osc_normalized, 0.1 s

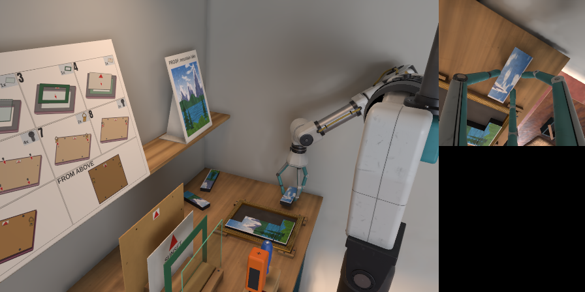R 363 -529 38, 0 0 -100, -99 -12 0, 50, tips 0 -35 199, 23 17 199, -24 17 199. Base. Camera -25 639 775, 50 -77 -40, -83 -56 3

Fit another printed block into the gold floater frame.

[0.041, 0.070, 0.034, -0.002, 0.009, -0.257, 0.60, 0.000, 0.000, 0.000, 0.000, 0.000, 0.000, 0.000, 0.000, 0.000, 0.000, 0.000, 0.000]
